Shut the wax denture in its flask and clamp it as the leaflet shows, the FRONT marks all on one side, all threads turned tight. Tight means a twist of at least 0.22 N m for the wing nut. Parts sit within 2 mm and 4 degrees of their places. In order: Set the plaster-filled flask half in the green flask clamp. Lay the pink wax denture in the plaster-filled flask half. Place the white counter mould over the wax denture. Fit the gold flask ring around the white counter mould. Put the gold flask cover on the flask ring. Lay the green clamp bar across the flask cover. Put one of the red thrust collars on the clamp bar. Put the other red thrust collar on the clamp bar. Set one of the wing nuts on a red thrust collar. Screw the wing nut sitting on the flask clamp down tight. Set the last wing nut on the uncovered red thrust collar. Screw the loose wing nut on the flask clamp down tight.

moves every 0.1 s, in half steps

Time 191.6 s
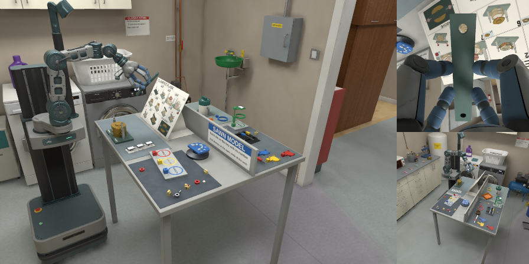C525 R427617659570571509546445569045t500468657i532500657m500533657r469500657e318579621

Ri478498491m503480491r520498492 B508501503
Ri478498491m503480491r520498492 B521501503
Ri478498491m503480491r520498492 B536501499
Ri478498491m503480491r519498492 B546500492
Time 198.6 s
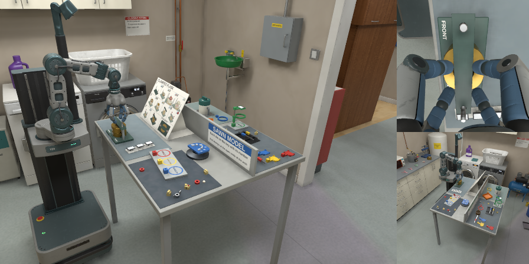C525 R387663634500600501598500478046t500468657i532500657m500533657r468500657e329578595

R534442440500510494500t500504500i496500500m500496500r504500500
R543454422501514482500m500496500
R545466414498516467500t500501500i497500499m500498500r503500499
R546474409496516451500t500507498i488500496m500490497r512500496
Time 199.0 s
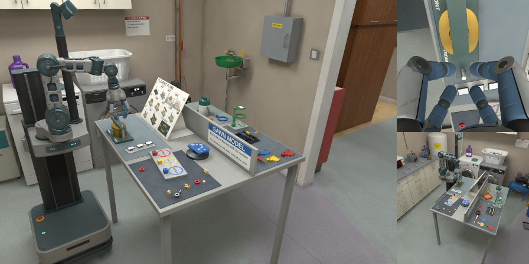C525 R396653619512599501594489469038t500472657i528500657m500529657r472500657e322578590

R546478409494516441500t500501499i497500499m500498499r503500499
R544480408491516438500t500507497i489500496m500489496r510500496
R547482407487516445500t500497501i505500502m500503502r494500502
R550488408488516458500t500497502i506500502
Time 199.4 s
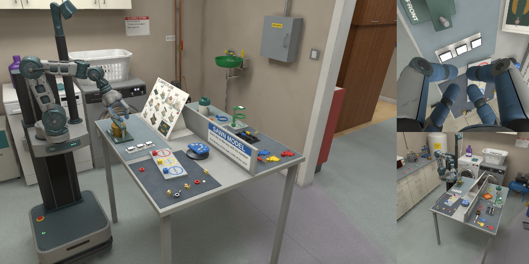C525 R407648599550586492578451461026t500477655i520500655m500522655r480500655e308579582

R552494408490516473500
R553498406495516488500
R555500407498516500500
R555504407503516513500
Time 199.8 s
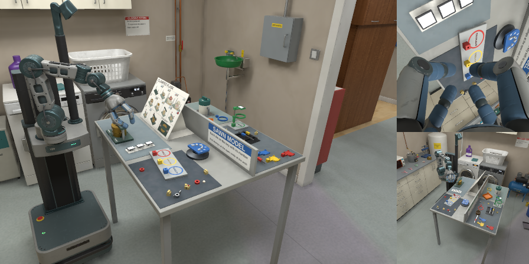C525 R418647579557580482567442454036t500472658i527500657m500527657r473500657e312578584

R555510407510516527500
R557518407516516541500
R558530410521514549500
R555544415522514551500
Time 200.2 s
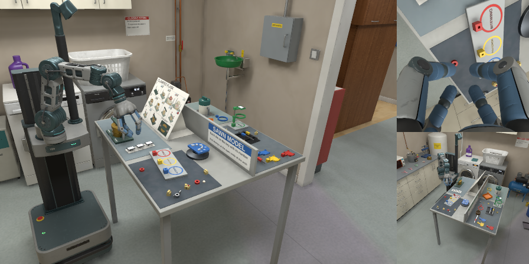C525 R429651560531594487574467442036t500472658i527500657m500527657r473500657e338582582

R549560422523512547500
R540576434519510538500
R530588448512508526500
R521596466505506514500
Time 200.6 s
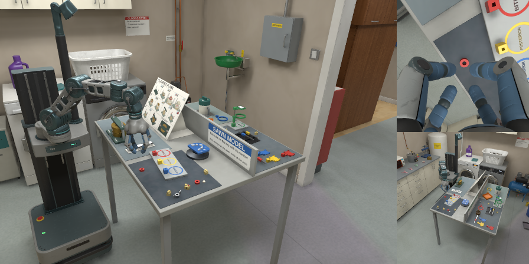C525 R436664547504600499575496434036t500472658i527500657m500527657r473500657e367600572

R513592481501504504500
R506576491
R502552499
R501524502
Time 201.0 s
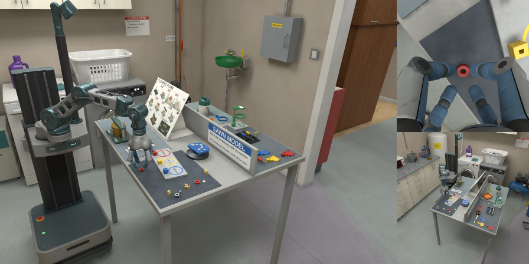C525 R438682543499600500574501432036t500472658i527500657m500527657r473500657e372606569

R500506500
hold
hold
hold
hold
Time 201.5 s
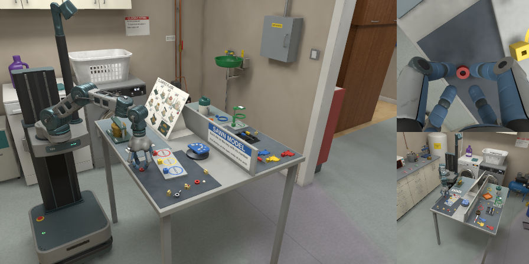C525 R438684543500600500574500432036t500472658i527500657m500527657r473500657e372606569

R501510502
R501522502
R500528502
R498524501
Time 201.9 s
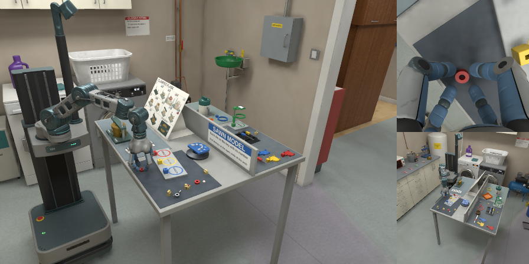C525 R438688544500600500574500432036t500472658i527500657m500527657r473500657e372607569

R500514500
R500504500
hold
Rt500505500i496500500m500495500r504500500
hold
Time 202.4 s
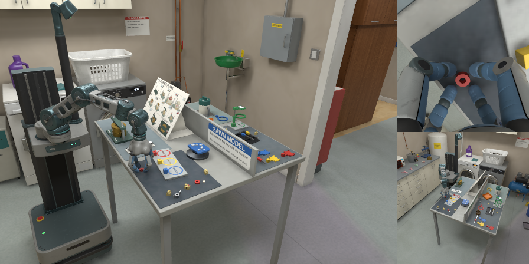C525 R438689544500600500574500432032t500475658i526500657m500525657r474500657e373607569

Rt500505500i496500500r504500500
Rt500505500i496500500m500495500r504500500
Rt500505500i496500500m500495500r504500500
Rt500505500i496500500m500495500r504500500
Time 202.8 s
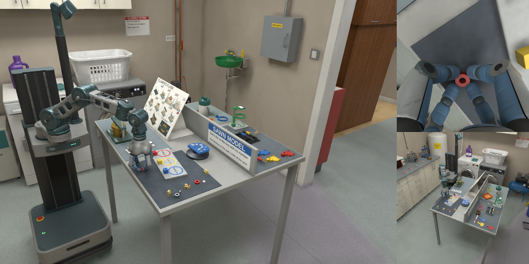C525 R438689544500600500574500432021t500480658i522500657m500520657r478500657e373607569

Rt500505500i496500500m500495500r504500500
Rt500500499i496500500m500501500r505500500
Rt500499499i496500500m500500499r499500500
Rt500502499i501500500m500498499r501500499
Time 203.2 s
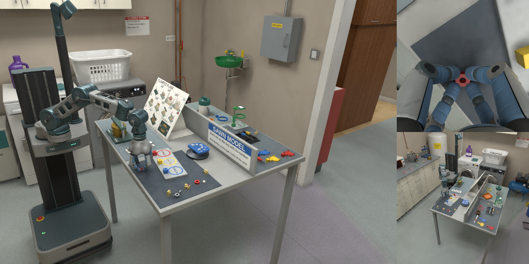C525 R438689544500600500574500432020t500481657i518500658m500520658r481500658e373607569

Rt500504500i499500499m500496499r502500499
Rr503500499
Ri498500499
Rt500502499
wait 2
R500490500
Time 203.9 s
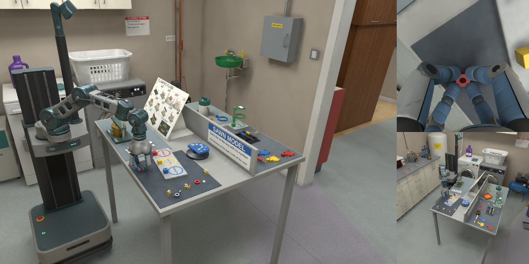C525 R438689544500600500574500432018t500482658i518500657m500519658r480500658e373607569

R500476500
R500462500m500496498
R500454502
R494434509500498498500t500503499e481478503
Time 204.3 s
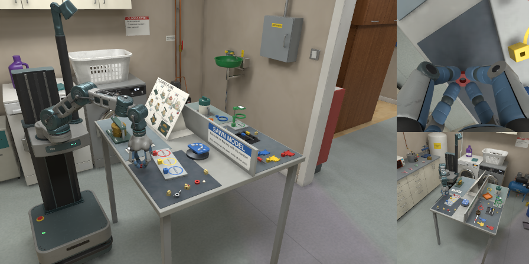C525 R438682544500600500574500432018t500482658i518500657m500519658r480500658e372605570

R489414520498496493500e464462511
R477404533492494483500
R469406550487490472500
R461414564479488460500
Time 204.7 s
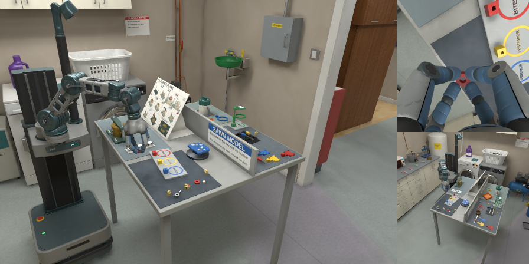C525 R434664551512599495576487436018t500482658i518500657m500519658r480500658e358592575

R453424571477486451500
R449434578476486448500
R444446583477484451500
R442458588483482463500
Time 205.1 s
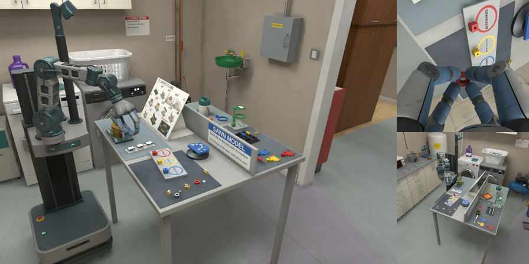C525 R425649567548586481570450450018t500482658i518500657m500519658r480500658e324579584

R444470591489482477500
R445482593494482490500
R445488595499480498500
R445494595500480502500
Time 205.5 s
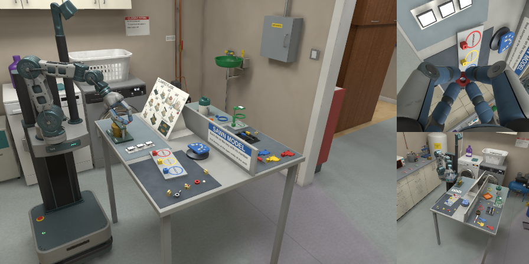C525 R414644586560578484569439462018t500482658i518500657m500519658r480500658e306579581

R445498595501480504500
R448502598501480511500
R448506598504480517500
R449512596506480534500
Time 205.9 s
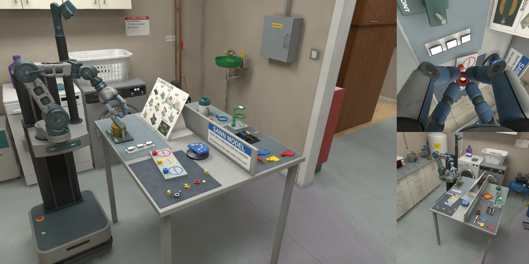C525 R402644606558581494577443472018t500482658i518500657m500519658r480500657e305582575

R449518596506480551500
R451522597503480561500
R451524597500480564500
R451522595497480559500
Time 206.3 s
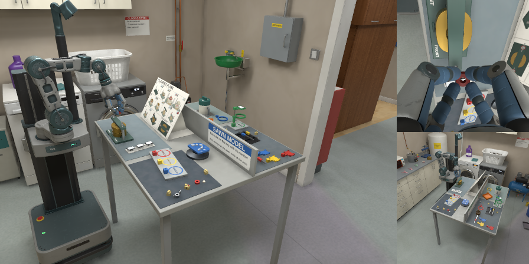C525 R391648626524597502596477484018t500482658i518500657m500519658r480500658e316579586

R451520595496480548500
R447518594496480530500
R448518590498482514500
R460526566499486506500
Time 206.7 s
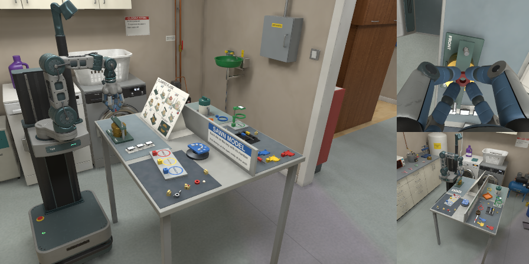C525 R379652646501600500600499498018t500482658i518500657m500519658r480500657e327578596

R478534538500492502500
R492524516
hold
hold
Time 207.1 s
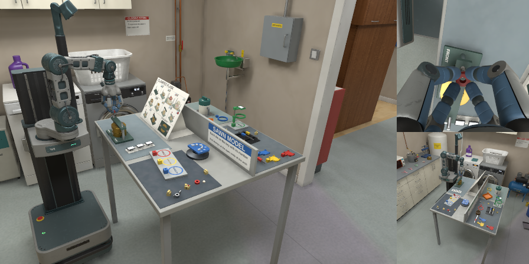C525 R376657651501600500600499501018t500482658i518500657m500519658r480500657e329578598

hold
R500502498
R500506498501500502500
R500512498
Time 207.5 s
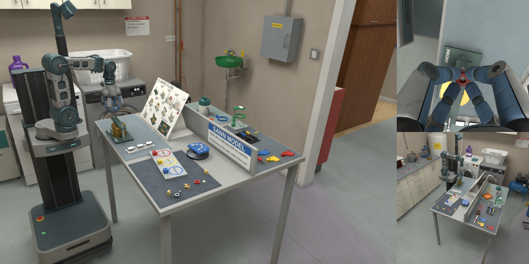C525 R376658651500600500600500501018t500482658i518500657m500519658r480500657e329578598

R500514498
R498510500
hold
R500500500
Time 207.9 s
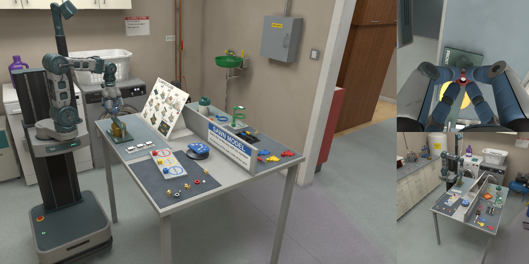C525 R376660651499600501600501501018t500482658i518500657m500519658r481500657e329578599

hold
hold
R500512500
R500524500
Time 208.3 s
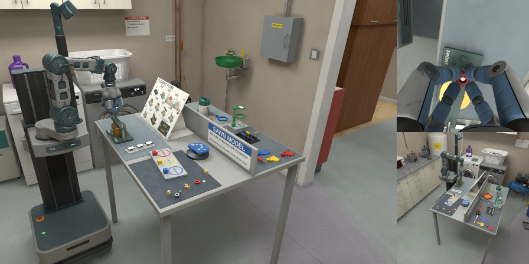C525 R376661651499600501600501501018t500482658i518500657m500519658r481500657e329578599

R500530500
R498526500
R500516500
hold
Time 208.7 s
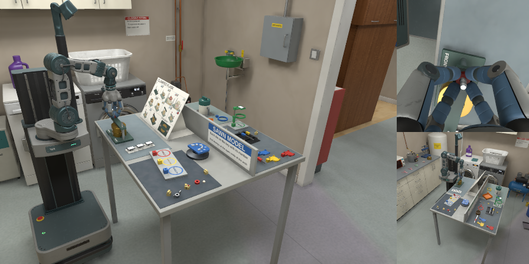C525 R376666651499600501600501501018t500482658i518500657m500519658r481500657e330578600

hold
Rt500502499i499500500m501497499r502501500
Rt500501500i499500500m500499500r501500500
Rt500499500i501500500m500501500r499500500
Rt500497500i503500500m500503500r496500500
Rt500495500i506500500m500505500r494500500
Rt500490499i509500500m500509499r492500499
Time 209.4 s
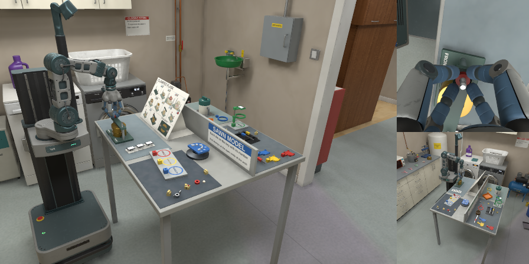C525 R377666651499600501600501501023t500480658i521500657m500521658r478500658e330578600

Rt500491499i505500500m500509499
Rt500496500m500505500r495500500
R500496500i502500500m500501500r499500500
R500478498t500501500
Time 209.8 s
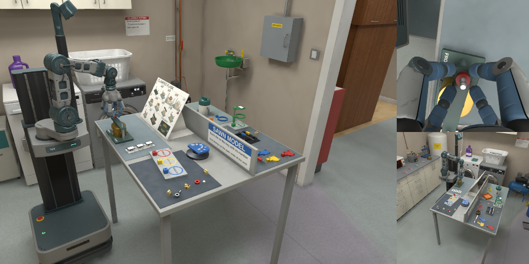C525 R376665651499600501600501501037t500472658i527500657m500529657r472500657e330578600

R505456495499500498500m500499500
R526444480499506489500
R551444463499512479500
R567456449503516466500
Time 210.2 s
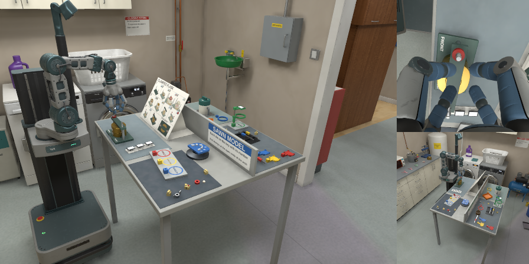C525 R384654646510600501599490495036t500473657i528500657m500528657r472500657e327578597

R574472443506518454500
R578482435510518445500
R581488434510518443500
R581492434511518449500
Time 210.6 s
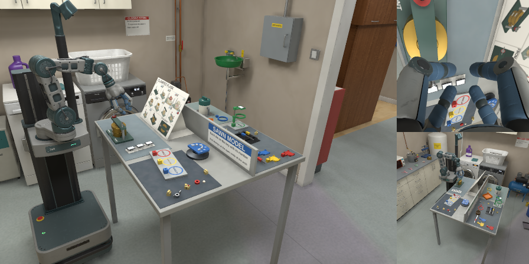C525 R401650633545589504588456481036t500473657i528500657m500528657r472500657e319579587

R582496436510518459500
R584498437507518471500
R584498437504518483500
R586496437504518493500
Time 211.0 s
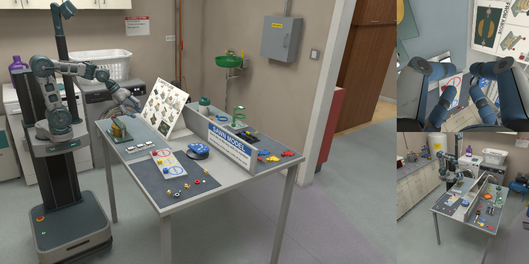C525 R419649620560580501576443468036t500473657i528500657m500528657r472500657e318579587

R586496437503520497500
R586496437502520492500
R581498440502518484500
R566498451503514480500
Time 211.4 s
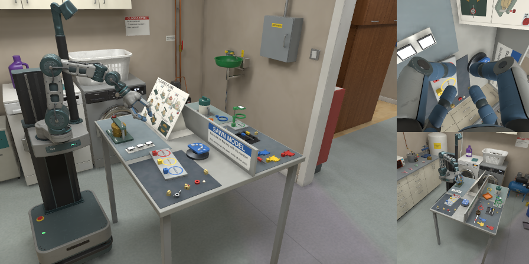C525 R437648607565576494567439457036t500473657i528500657m500528657r472500657e327579592

R547498462505510481500
R526498480503504486500
hold
hold
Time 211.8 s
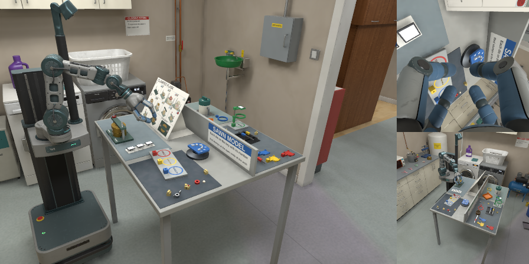C525 R441648603570571494561435455036t500473657i528500657m500528657r472500657e330579592

hold
hold
B502500500
B509500499
B519500497
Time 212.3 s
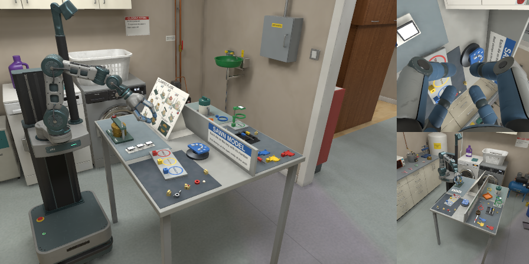C525 R443648601570571493561435455036t500473657i528500657m500528657r472500657e330579591

R503502497 B529500496
B538500494
B546500493
B553499492
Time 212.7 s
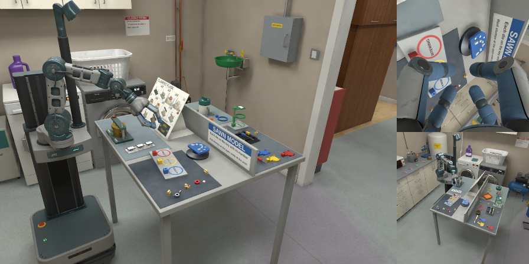C525 R451648587570571492560435454036t500473657i528500657m500528657r472500657e339579577

B559499491
B563499492
B566500493
B567500492
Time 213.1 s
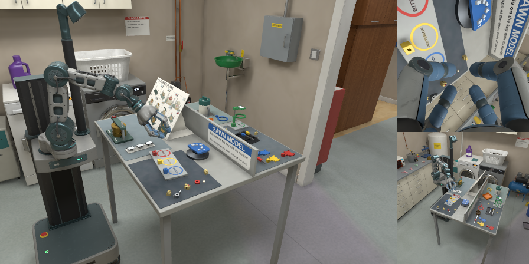C525 R467648556570571491559435452036t500473657i528500657m500528657r472500657e353579553

B567499491
B565499490
B562500493
B557500494
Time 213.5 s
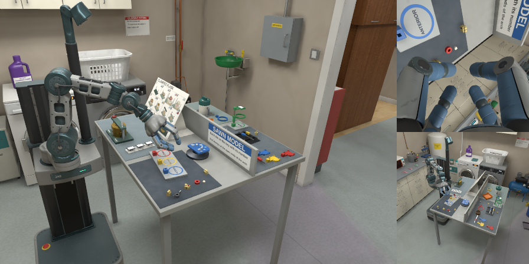C525 R480648528570571489558435450036t500473657i528500657m500528657r472500657e366579527

B552500492
B544500493
B536500495
B527500496
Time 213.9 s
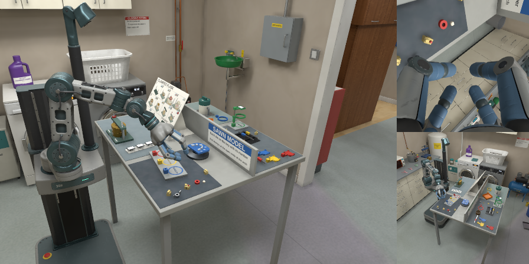C525 R489648509569571488557435449036t500473657i528500657m500528657r472500657e375579509

B517500497
B507500499
hold
hold
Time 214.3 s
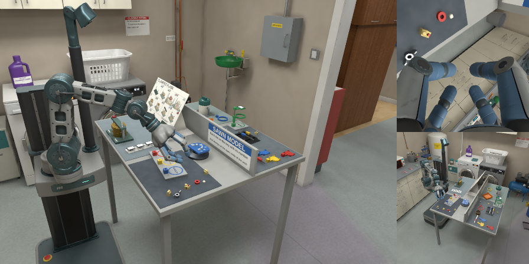C525 R490648506569571487557435449036t500473657i528500657m500528657r472500657e377579505

hold
hold
hold
R512512512501498516500
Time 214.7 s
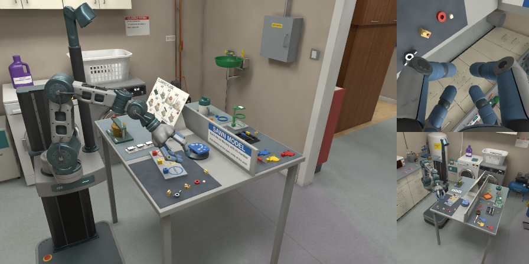C525 R490648506569572487558436449036t500473657i528500657m500528657r472500657e377579505

R529526523503494535500
R547548538502488553500
R555562547504486561500
R555572547506486566500
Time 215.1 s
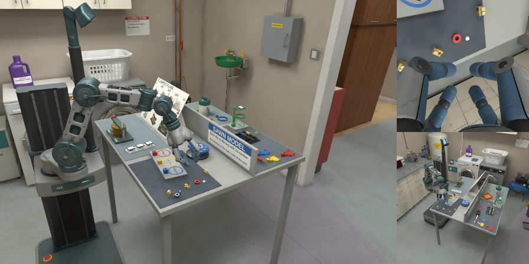C525 R499659515537593494581465454036t500473657i528500657m500528657r472500657e400584511

R550578540506488566500
R540588531508490554500
R529594523506492539500
R515580508503496521500
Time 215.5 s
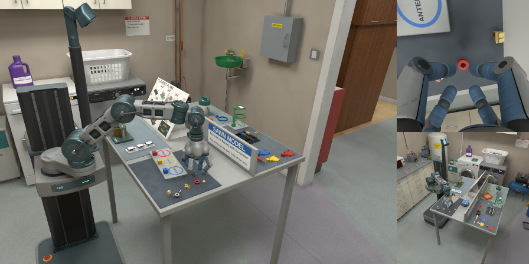C525 R505678521501600500591499459036t500473657i528500657m500528657r472500657e431603518

R506560503501498508500
R500530500
hold
R500500502
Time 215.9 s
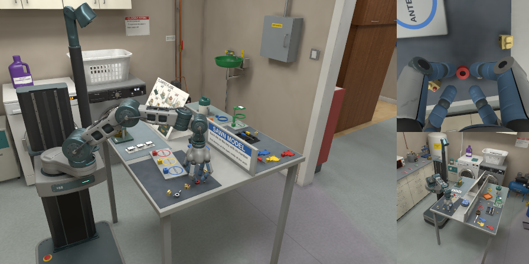C525 R506684521500600500591500460036t500473657i528500657m500528657r472500657e435607519

hold
hold
R500510500
R500522502
